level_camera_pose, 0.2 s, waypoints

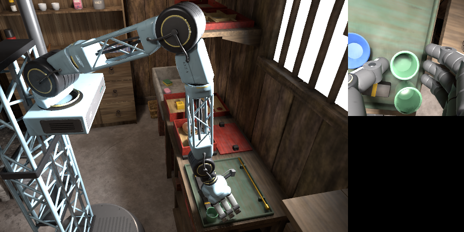R 200 881 640, 40 92 1, 33 -14 -93, 59, tips 0 -42 176, 30 40 178, 0 40 178, -30 40 178. Base. Camera 937, -1 56 83, 100 1 0
R550720410540592501533486407059t500500500i500500500m500500500r500500500 B500500500

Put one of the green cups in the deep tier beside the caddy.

R550720410540592501533486407051t500505500i500495500m500495500r500496500
